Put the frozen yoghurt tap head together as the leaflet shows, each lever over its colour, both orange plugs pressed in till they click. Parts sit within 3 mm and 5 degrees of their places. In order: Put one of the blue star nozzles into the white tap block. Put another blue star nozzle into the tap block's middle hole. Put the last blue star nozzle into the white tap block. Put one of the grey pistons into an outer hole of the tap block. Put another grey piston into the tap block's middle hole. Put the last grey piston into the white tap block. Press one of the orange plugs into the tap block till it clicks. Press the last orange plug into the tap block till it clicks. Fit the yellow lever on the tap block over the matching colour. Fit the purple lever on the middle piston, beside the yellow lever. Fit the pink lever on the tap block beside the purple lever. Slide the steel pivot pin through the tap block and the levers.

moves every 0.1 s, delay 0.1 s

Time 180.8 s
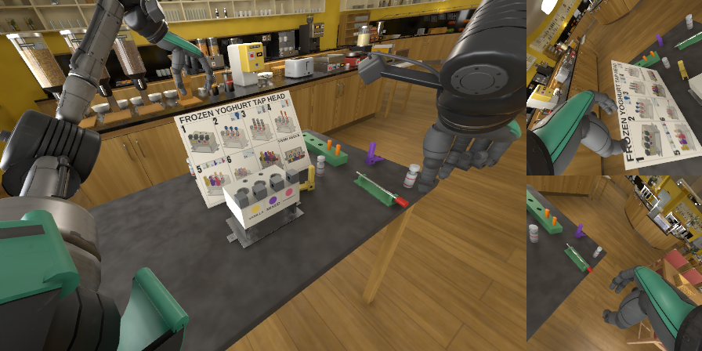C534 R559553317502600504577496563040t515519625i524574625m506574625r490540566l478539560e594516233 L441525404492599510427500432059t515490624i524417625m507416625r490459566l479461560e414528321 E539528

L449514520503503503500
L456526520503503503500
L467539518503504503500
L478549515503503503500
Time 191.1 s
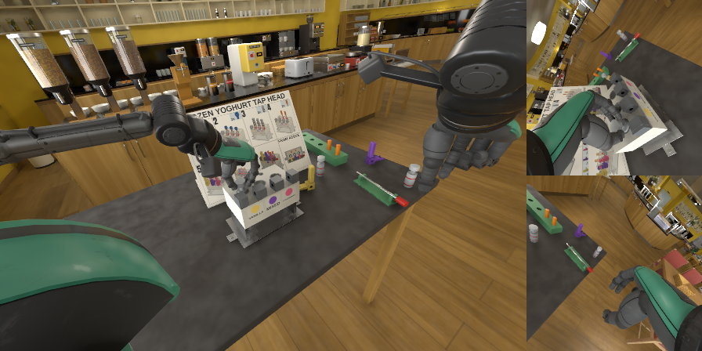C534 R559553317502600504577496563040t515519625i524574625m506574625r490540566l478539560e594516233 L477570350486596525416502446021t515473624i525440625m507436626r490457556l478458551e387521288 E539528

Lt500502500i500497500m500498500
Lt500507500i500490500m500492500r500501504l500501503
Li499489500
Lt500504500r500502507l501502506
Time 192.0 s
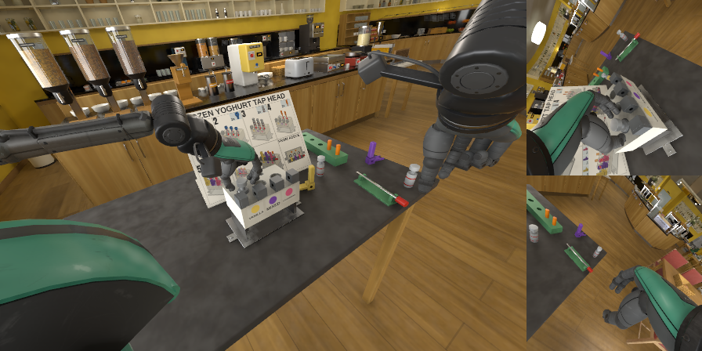C534 R559553317502600504577496563040t515519625i524574625m506574625r490540566l478539560e594516233 L477569350486596525416502446038t515480624i524427625m506427626r490459565l478461558e387521288 E539528

Ll501500501
hold
L500495500
L500487500
L500478500
L500472500
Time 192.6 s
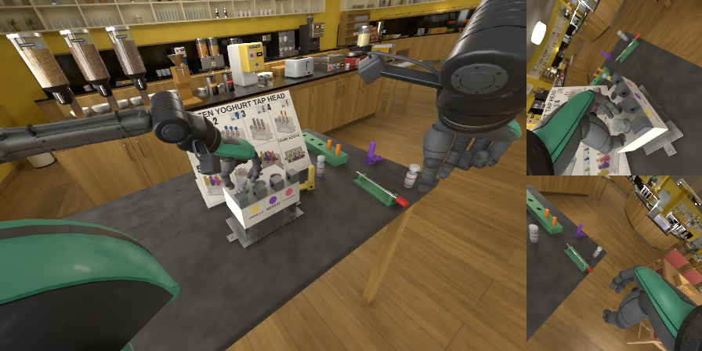C534 R559553317502600504577496563040t515519625i524574625m506574625r490540566l478539560e594516233 L477566349486596524416502446038t515480624i524427625m506427626r490460566l479461559e387521288 E539528

L500471501
L500475500
L500483500
L500492500
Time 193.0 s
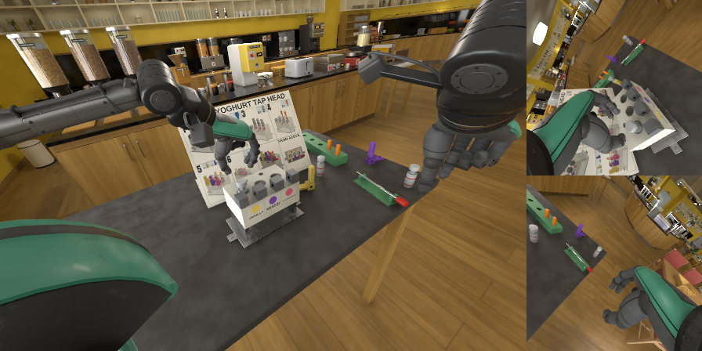C534 R559553317502600504577496563040t515519625i524574625m506574625r490540566l478539560e594516233 L477556349486596524416502446038t515480624i524427625m506427626r490460566l479461559e388522289 E539528

hold
hold
hold
B501498505
B504495513
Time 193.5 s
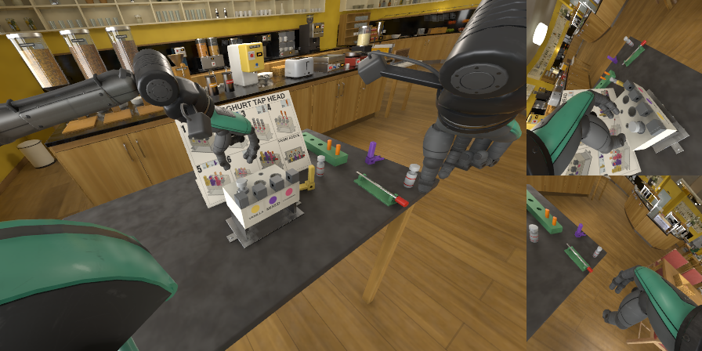C534 R559553317502600504577496563040t515519625i524574625m506574625r490540566l478539560e594516233 L477555349486596524416502446038t515480624i524427625m506427626r490460566l479461559e388522289 E539528

B507492523
B510489533
B512486542
B515483551
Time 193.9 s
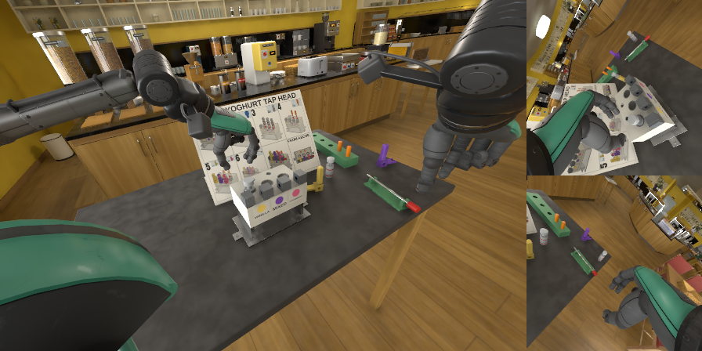C534 R559553317502600504577496563040t515519625i524574625m506574625r490540566l478539560e594516233 L477555349486596524416502446038t515480624i524427625m506427626r490460566l479461559e388522289 E539528

B517481559
B519479566
B521477572
B523476577
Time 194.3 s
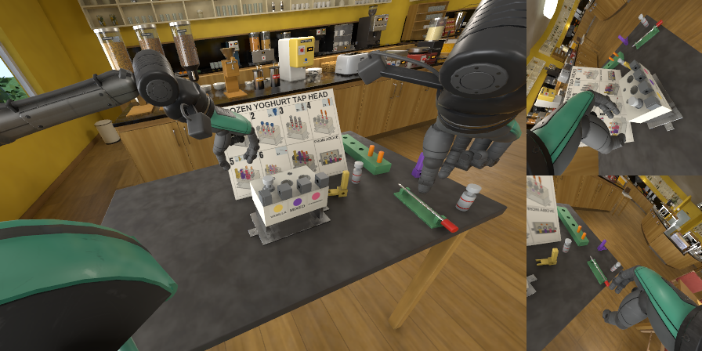C534 R559553317502600504577496563040t515519625i524574625m506574625r490540566l478539560e594516233 L477555350486596524416502446038t515480624i524427625m506427626r490460566l479461559e388522290 E539528

B525474582
B526473584
B526473586
B526473587
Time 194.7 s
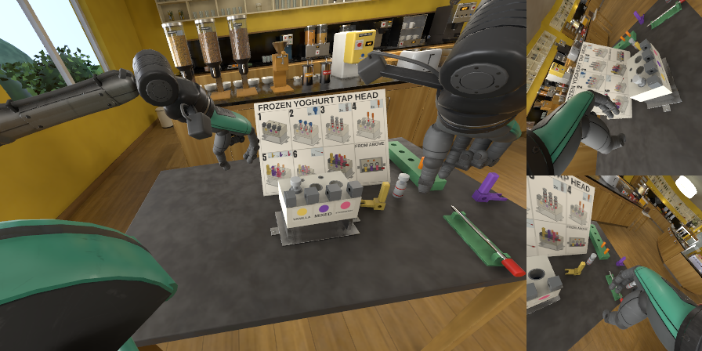C534 R559553317502600504577496563040t515519625i524574625m506574625r490540566l478539560e594516233 L477555350486596524416502446038t515480624i524427625m506427626r490460566l479461559e387522290 E539528

B526473586
B525473584
B524474581
B523475577
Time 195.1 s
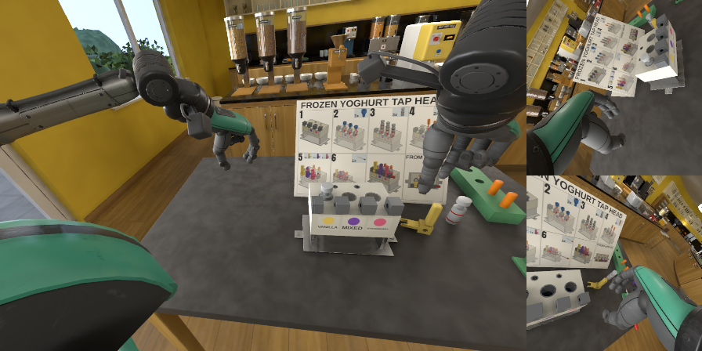C534 R559553317502600504577496563040t515519625i524574625m506574625r490540566l478539560e594516233 L477555350486596524416502446038t515480624i524427625m506427626r490460566l479461559e388522289 E539528

B522477572
B519479566
B517482559
B515484550
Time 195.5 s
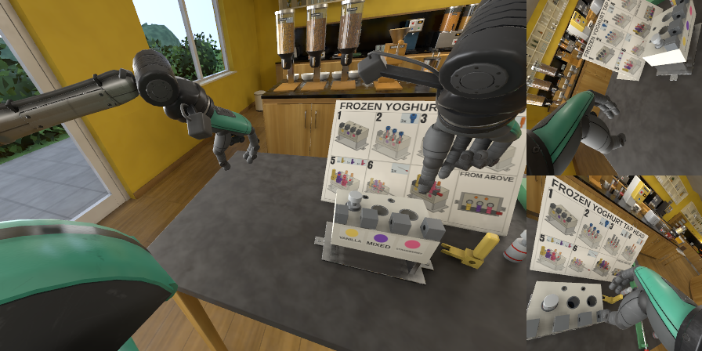C534 R559553317502600504577496563040t515519625i524574625m506574625r490540566l478539560e593516233 L477555349486596524416502446038t515480624i524427625m506427626r490460566l479461559e387522289 E539528

B512486542
B509489533
L500499499 B506492523
B504496513
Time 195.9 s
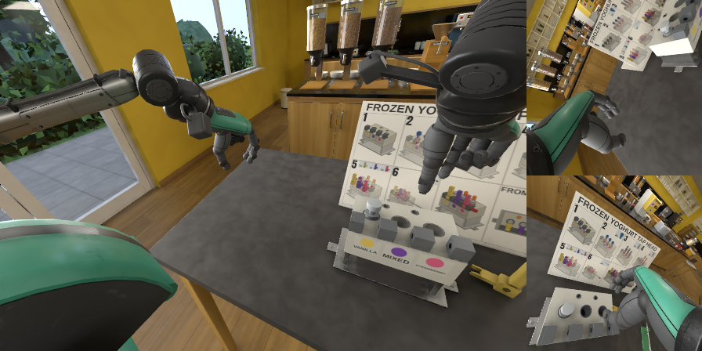C534 R559553317502600504577496563040t515519625i524574625m506574625r490540566l478539560e593516233 L477554350486596524416502446038t515480624i524427625m506427626r490460566l479461559e387522290 E539528

hold
hold
hold
hold
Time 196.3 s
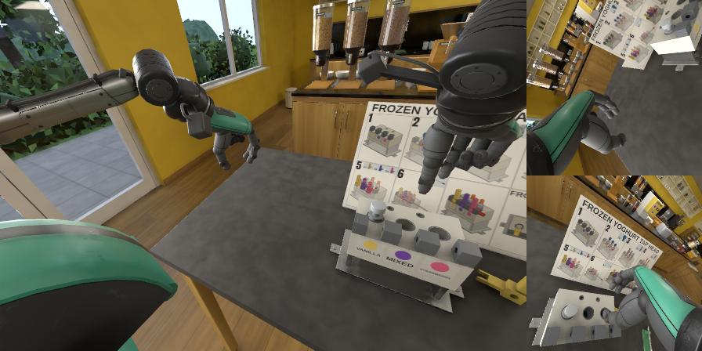C534 R559553317502600504577496563040t515519625i524574625m506574625r490540566l478539560e594516233 L477555349486596524416502446038t515480624i524427625m506427626r490460566l479461559e388522289 E539528

hold
E499500
E486502
E460504
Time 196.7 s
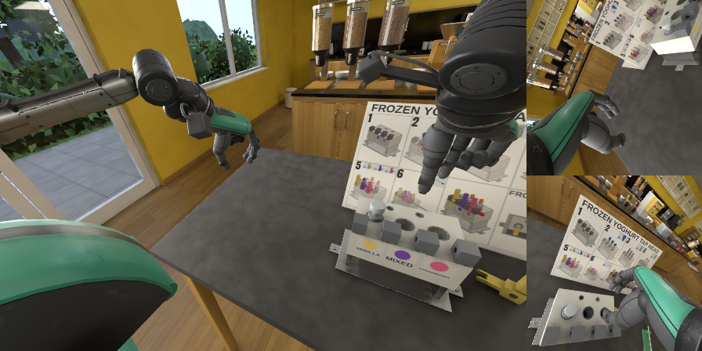C534 R558553317502600504577496564040t515519625i524574625m506574625r490540566l478539560e594516234 L476554349486596524417502445038t515480624i524427625m506427626r490460566l479461559e387522288 E539528

E425507
E391510
E366513
E353514
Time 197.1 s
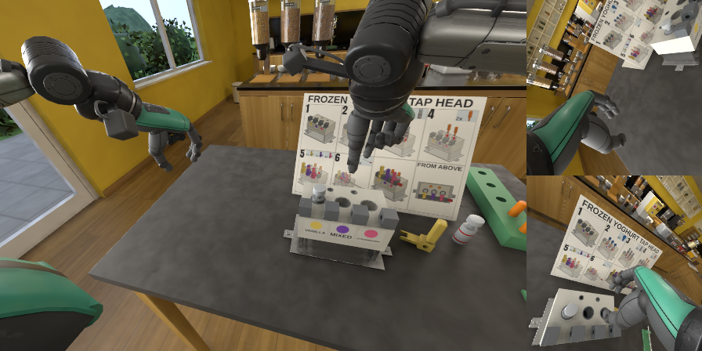C538 R522552333501600504548496587040t515519625i524574625m506574625r490540566l478539560e585515268 L434553333478596518442502419038t515480624i524427625m506427626r490460566l479461559e373521245 E518530

E354514
E369512
E397510
E434506
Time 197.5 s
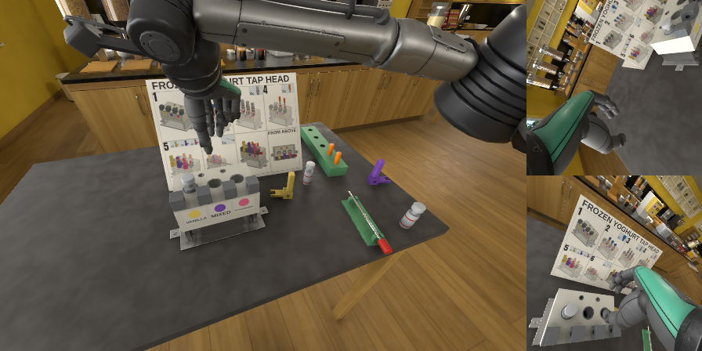C541 R462551331498600504495496600040t515519625i524574625m506574625r490540566l478539560e550514309 L387552284472596503494502400038t515480624i524427625m506427626r490460566l479461559e383520176 E485533

hold
hold
hold
hold
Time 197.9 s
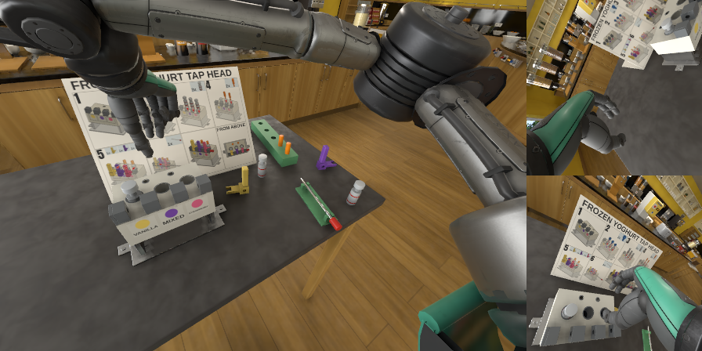C541 R450551326498600504483496598040t515519625i524574625m506574625r490540566l478539560e541513314 L381552271472596500506502400038t515480624i524427625m506427626r490460566l479461559e389520163 E478533

hold
hold
R507503505500499500500t500499500i500501500m500501500
R514508512500497500500t500493500i500507500m500507500
R524514522499494500500t500491500i500509500m500509500
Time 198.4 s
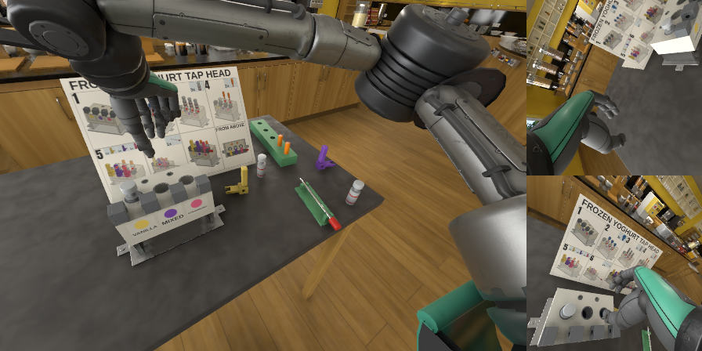C541 R453552328498600504481496598044t514518625i524576625m507577625r490540566l478539560e544515315 L381552270472596500506502400038t515480624i524427625m506427626r490460566l479461559e390520163 E478533

R532518528499493499500
R536520532499492499500
R537521532500492499500e546515499
R537521532500492500500e543514496
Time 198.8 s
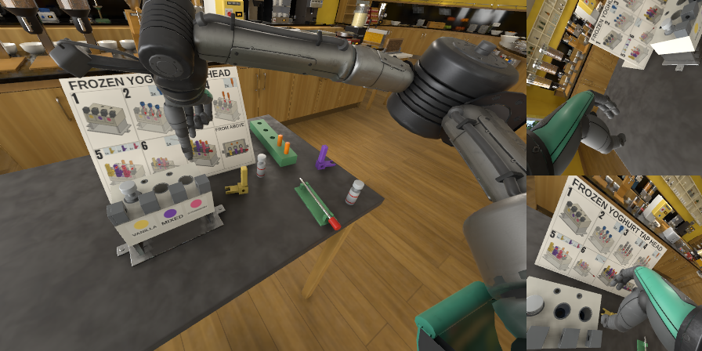C541 R466560340499600502471497596058t514510625i524583625m507583625r490540566l478539560e561521316 L381552270472596500506502400038t515480624i524427625m506427626r490460566l479461559e389520163 E478533

R536520532499492500500e542513493
R536521532499492499500
R536519533500492499500
R537522532499492499500
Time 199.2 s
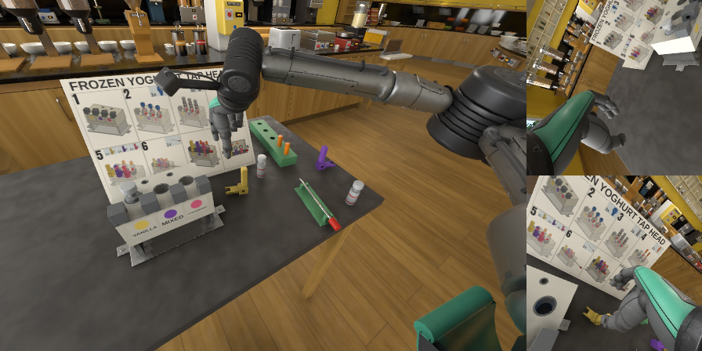C541 R481569354499600501460499591058t514510625i524583625m507583625r490540566l478539560e576528313 L381552271472596500506502400038t515480624i524427625m506427626r490460566l479461559e389520163 E478533

R536520532499491500500
R535520531500492500500
R533519530500493500500
R527515524500494499500
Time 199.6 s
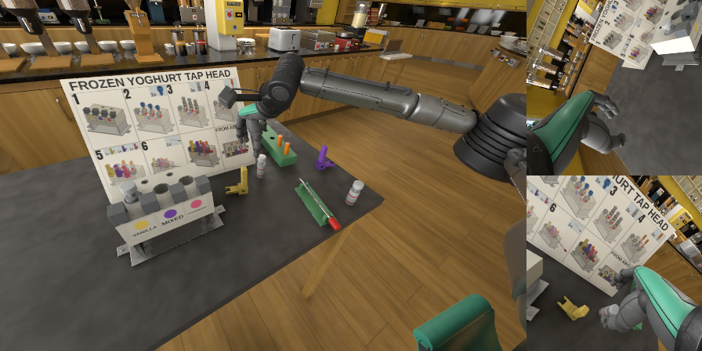C541 R495578367499600500449500586058t514510625i524583625m507583625r490540566l478539560e587533309 L381552271472596500506502400038t515480624i524427625m506427626r490460566l479461559e389520163 E478533

R519510516500496499500
R509504508500498500500
hold
hold
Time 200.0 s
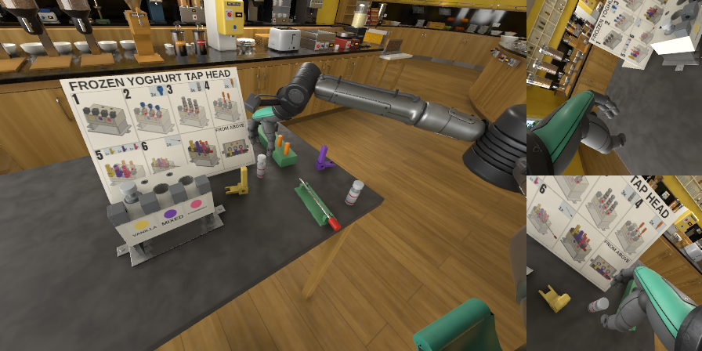C541 R500580371500600500446500584058t514510625i524583625m507583625r490540566l478539560e589535308 L381552271472596500506502400038t515480624i524427625m506427626r490460566l479461559e389520163 E478533

hold
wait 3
R499500499
hold
hold
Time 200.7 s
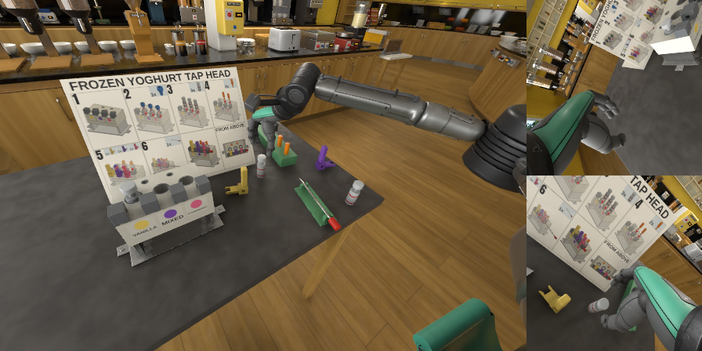C541 R500580371500600500446500584058t514510625i524583625m507583625r490540566l478539560e589535308 L381552271472596500506502400038t515480624i524427625m506427626r490460566l479461559e389520163 E478533

R500500500
hold
R500502500t501505500i500497500m500497500
R501510499t501507500i500495500m500495500e502499499
R502519499i500495500m500495500
R502521500t500505500i500495500m500495500
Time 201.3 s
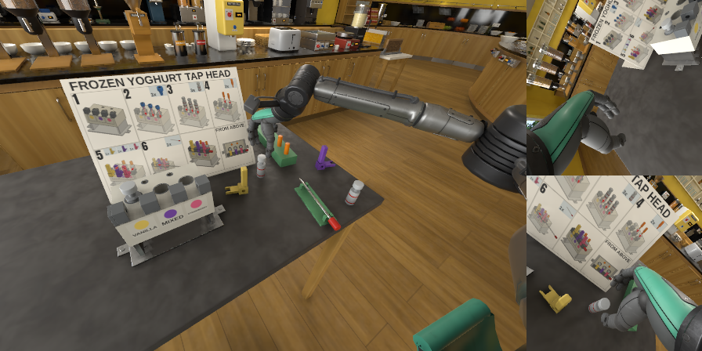C541 R500583371500600500446500584049t515515625i524580625m506580625r490540566l478539560e589535308 L381552270472596500506502400038t515480624i524427625m506427626r490460566l479461559e389520163 E478533

R501518500t500504500i500495500m500495500
R501512500t500504500i500495500m500495500
R500507499t500504500i500495500m500495500
Rt500504500i500495500m500495500
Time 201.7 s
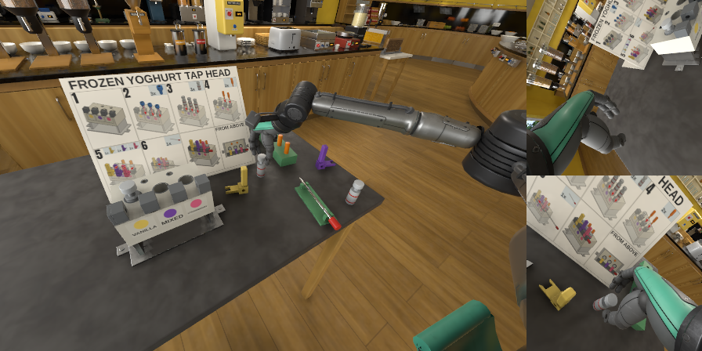C541 R501589371500600500446500584038t515520625i524574625m506574625r490540566l478539560e589536307 L381552270472596500506502400038t515480624i524427625m506427626r490460566l479461559e389520163 E478533

Rt500504500i500495500m500495500
Rt500505500i500495500m500495500
Rt500505500i500495500m500495500
Rt500505500i500495500m500495500
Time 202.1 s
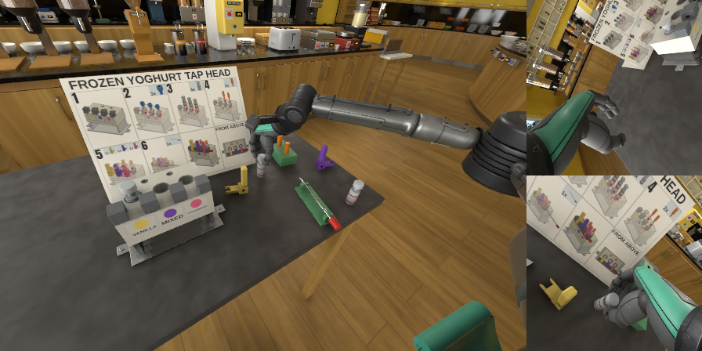C541 R501590370500600500446500584027t515525625i524567625m506567625r490540566l478539560e589536308 L381552270472596500506502400038t515480624i524427625m506427626r490460566l479461559e389520163 E478533

Rt500505500i500495500m500495500
Rt499505500i500495500m500495500
Rt499500500i500494500m500501500
Rt500511497i499496499m500496498r500500499l500501499
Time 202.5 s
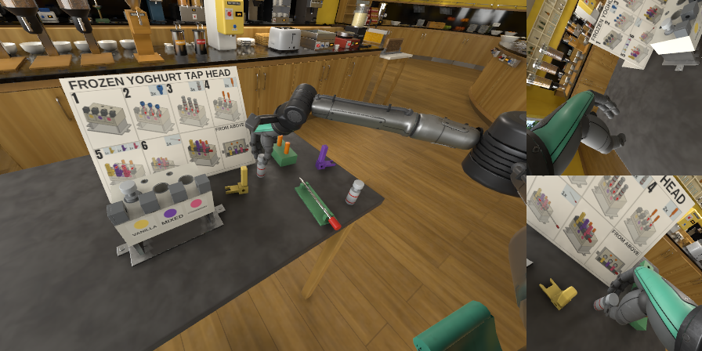C541 R501590370500600500446500584020t515528625i524562626m506564626r490540566l478539560e589536308 L381552270472596500506502400038t515480624i524427625m506427626r490460566l479461559e389520163 E478533

Rt502521493i498492497m499491496r500500497l501500497
Rt503521493l501501497
Rt503519494r500500497
R500499500t502517494r500500497l501500497
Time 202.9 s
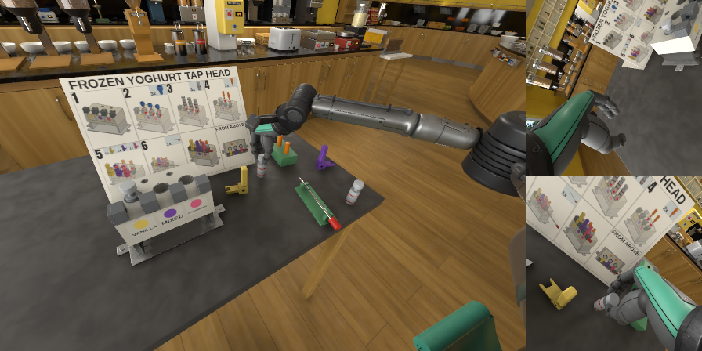C541 R501590370500600500446500584017t515531624i523562626m506564625r490540563l479539557e589536308 L381552270472596500506502400038t515480624i524427625m506427626r490460566l479461559e389520163 E478533

R500497500i499491496l500500498
R500489500r500500497l500500498
R499480499i499491497r500501497l500500498
R497470497
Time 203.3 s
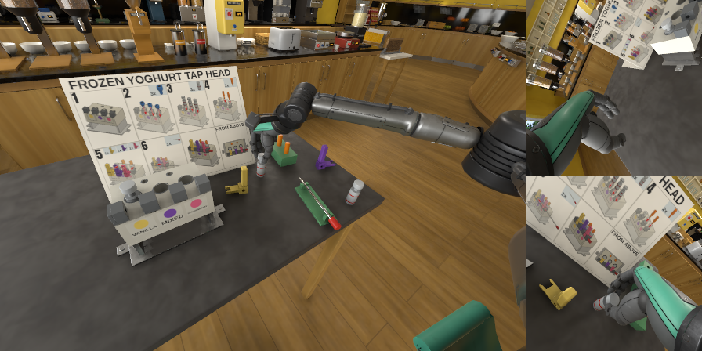C541 R501587370500600500446500584017t515530624i524562625m506564625r490540560l479540554e589535307 L381552270472596500506502400038t515480624i524427625m506427626r490460566l479461559e389520163 E478533

R494463494r500501498l500501498
R489457489e495483502
R484454484
R479453480t502518494i498491497m500490496r499501499l500501499
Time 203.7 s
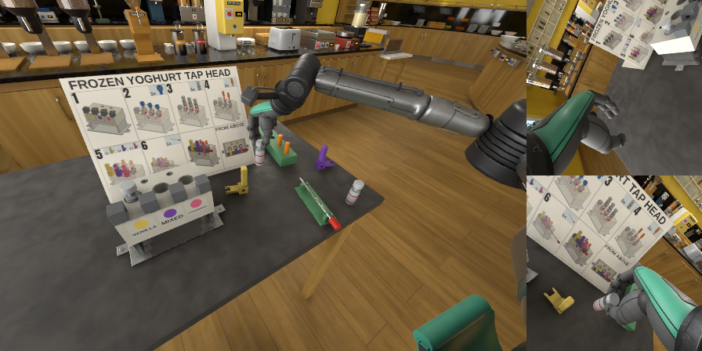C541 R497572367500600500446500584017t515531624i524561625m506564625r490541558l478541552e587529308 L381552270472596500506502400038t515480624i524427625m506427626r490460566l479461559e389520163 E478533

R475457477t502521493i498490496m500489495
R472462474t502523492i498488496m500488495r500501499l500501499
R468468471t503524491m500487495r500501499
R465476467e476482507
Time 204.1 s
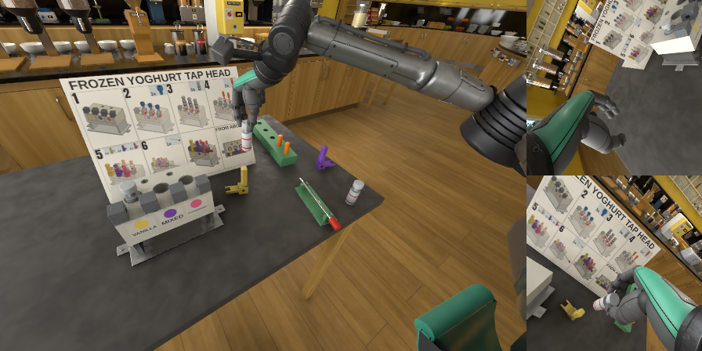C541 R487555358500600500446500584016t515531624i524561625m506563625r490542556l478542551e580523311 L381552270472596500506502400038t515480624i524427625m506427626r490460566l479461559e389520163 E478533

R462483465r500501499
R461490464t502521493i497490496m500489495
R460495463t501517495i497492497m500491496
R460499463t502519494i498490497m500489496
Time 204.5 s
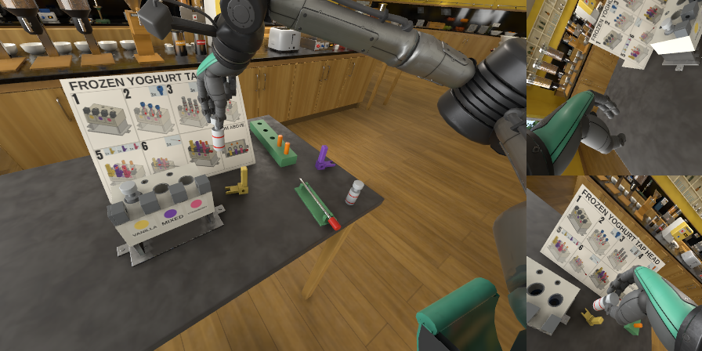C541 R471549343500600500446500584017t516531624i524561625m506564625r490543556l478542551e568518314 L381552271472596500506502400038t515480624i524427625m506427626r490460566l479461559e389520163 E478533

R460501463t502517494i498492497m500491496e463488503
R461503464t502520493i498491497m499490496
R463506466t502518494i498492497m499491496
R473510475
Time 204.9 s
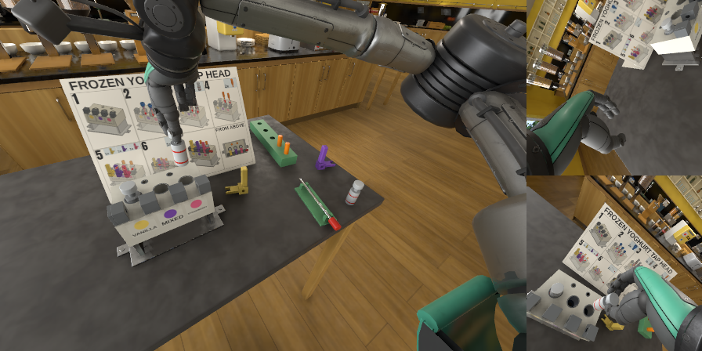C541 R455550328500600500446500584017t516530624i523561625m506563625r490543556l478542551e552514315 L381552271472596500506502400038t515480624i524427625m506427626r490460566l479461559e389520163 E478533

R484512485
R494509494t501519494i499491497
Rt501517495
hold
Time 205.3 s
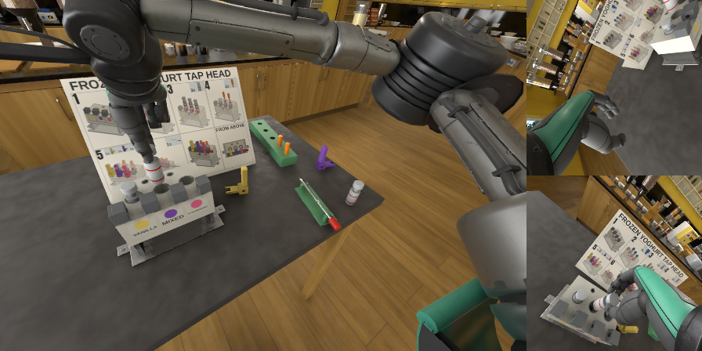C541 R449554322500600500446500584017t516530624i524561625m506563625r490543556l478542551e548515316 L381552271472596500506502400038t515480624i524427625m506427626r490460566l479461559e389520163 E478533

hold
hold
hold
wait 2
R500504499501500499500
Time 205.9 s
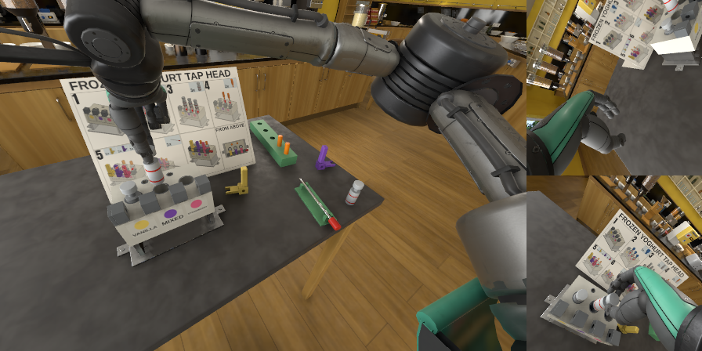C541 R449554322500600500446500584017t516530624i524561625m506563625r490543556l478542551e548515316 L381552271472596500506502400038t515480624i524427625m506427626r490460566l479461559e389520163 E478533

R500509498503500499500
R500513498
R500513498
R500514499
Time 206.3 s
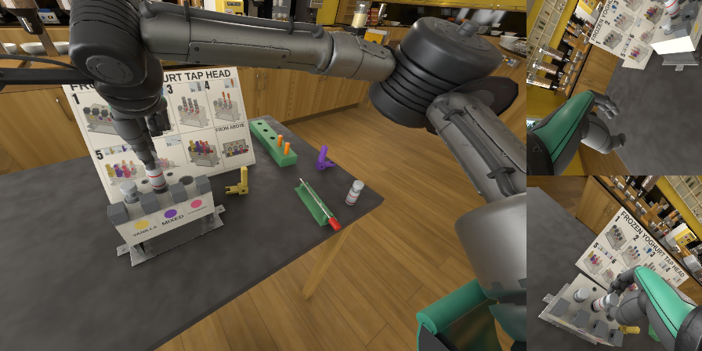C541 R449559322501600502446498584017t516530624i524561625m506563625r490543556l478542551e548517316 L381552271472596500506502400038t515480624i524427625m506427626r490460566l479461559e389520163 E478533

R500516500e500504501
R500519500501500499500e500503501
R500520499
R500518499500500500500
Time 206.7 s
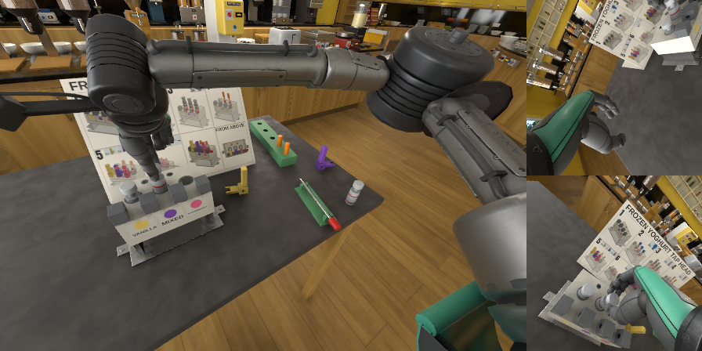C541 R449566322502600503446498584017t516530624i524561625m506563625r490543556l478542551e547518316 L382552270472596500506502400038t515480624i524427625m506427626r490460566l479461559e389520163 E478533

R500512500
R500507500
hold
hold
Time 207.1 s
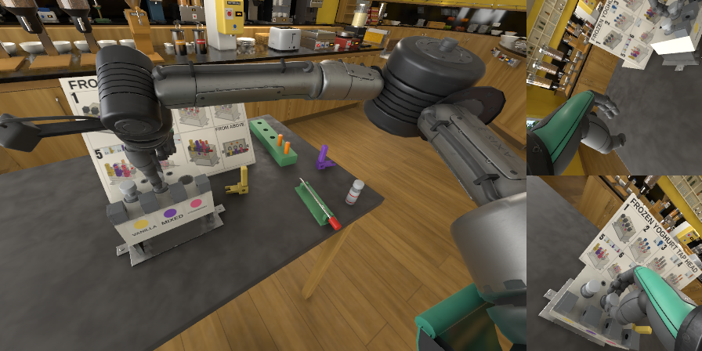C541 R449569322501600503446498584017t516530624i524561625m506563625r490543556l478542551e547520317 L381552270472596500506502400038t515480624i524427625m506427626r490460566l479461559e389520163 E478533

hold
Rt500509498i499496499m500496499
Rt500501500i500500501m500499500
Rt500499500i500501500m500501500
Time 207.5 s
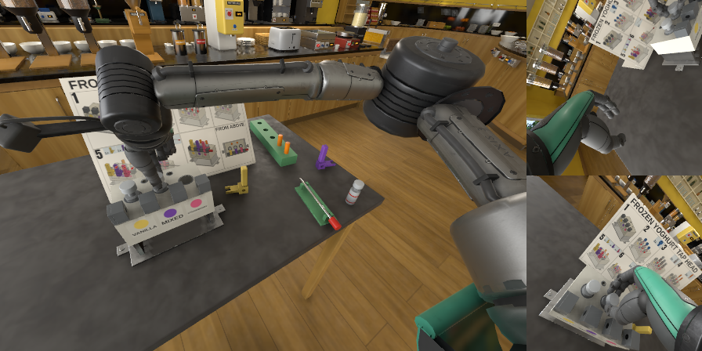C541 R449569322501600503446498584018t515529625i524562625m506564626r490543556l478542551e547520317 L381552270472596500506502400038t515480624i524427625m506427626r490460566l479461559e389520163 E478533

Rt500499500i500502500m500502500
Rt500498499i500502499m500502499
Rt500498500i500503500m500503500
Rt500492500i500509500m500508500r500499504l500499503
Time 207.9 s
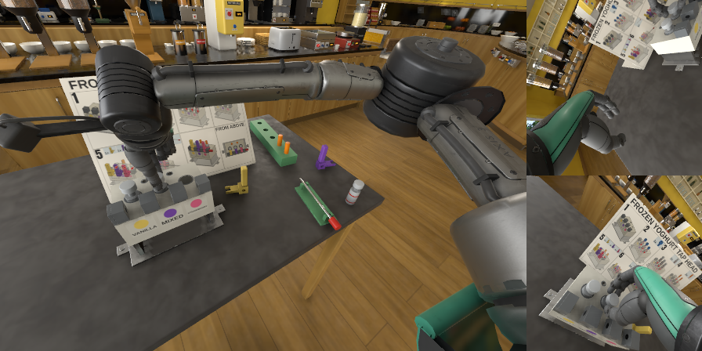C541 R449569322501600503446498584023t515527624i524564625m506566625r490543556l478542551e547520317 L381552270472596500506502400038t515480624i524427625m506427626r490460566l479461559e389520163 E478533

Rt500488500i500514500m500513500r500499503
Rt500485500i499517500m500515500r500498506l501498506
Rr500499504l500499503
Rl500500503
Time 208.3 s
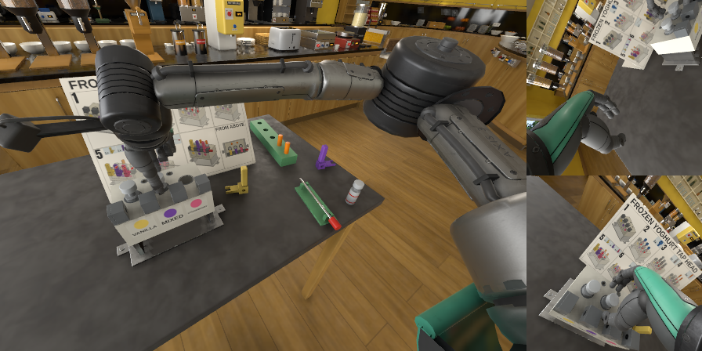C541 R449569322501600503446498584055t515512624i524582625m506582625r490541562l478540556e547520317 L381552270472596500506502400038t515480624i524427625m506427626r490460566l479461559e389520163 E478533

Rr500500502l500500502
Rr500500502
Rr500500502
Rr500500502l501500501
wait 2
Rr500500501l500499501
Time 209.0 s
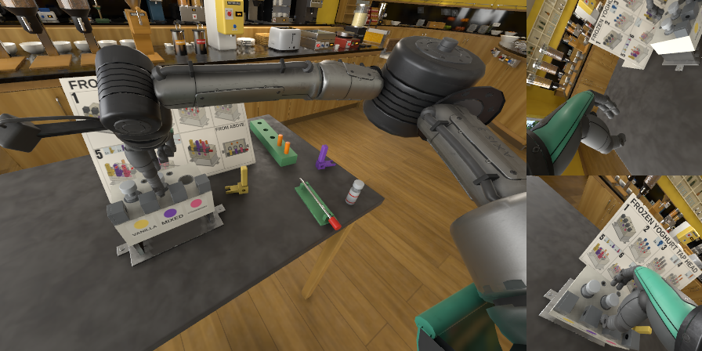C541 R449569322501600503446498584058t515510624i523584625m506584625r490541565l479540559e547520317 L381552270472596500506502400038t515480624i524427625m506427626r490460566l479461559e389520163 E478533

R501494500
R501484500
R506477501
R517476503
R532484506e533495498
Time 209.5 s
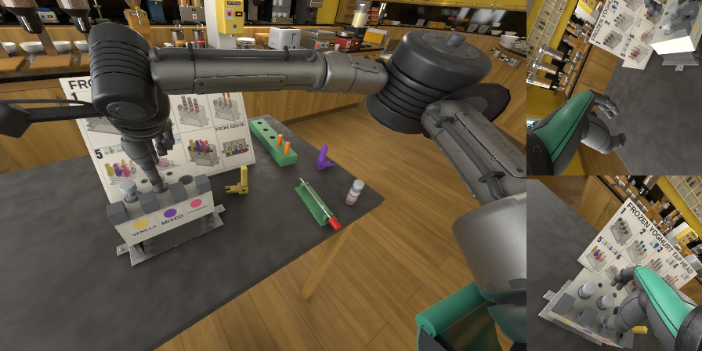C541 R451563322501600503446498584058t515510624i523584625m506584625r490541566l478539560e550518316 L381552270472596500506502400038t515480624i524427625m506427626r490460566l479461559e390520163 E478533

R547497509e548503497
R555507511e557510494
R557512512499500500500e559513489
R556510512e559512483
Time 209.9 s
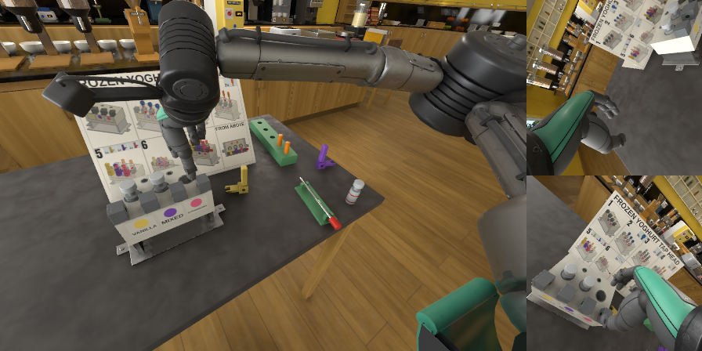C541 R470562326501600503446498584058t515510624i523584625m506584625r490541566l478539560e572520313 L382552270472596500506502400038t515480624i524427625m506427626r490460566l479461559e389520163 E478533

R557511511e557515478
R557511511e555517473
R557511512e554516467
R556510512499500500500
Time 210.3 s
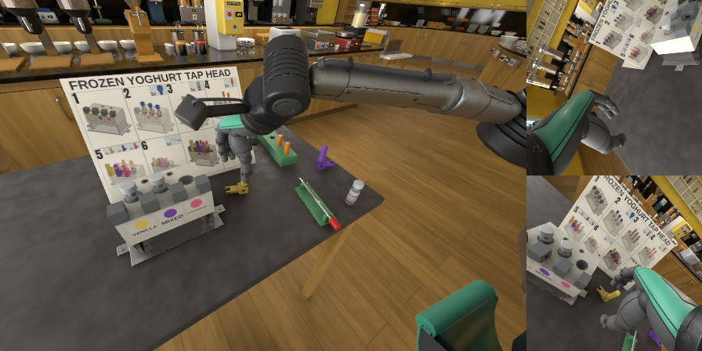C541 R493567331500600502446498584058t515510624i523584625m506584625r490541566l479539560e595527303 L381552270472596500506502400038t515480624i524427625m506427626r490460566l479461559e389520163 E478533

R556511511
R556510511
R556510512499500499500
R556510512
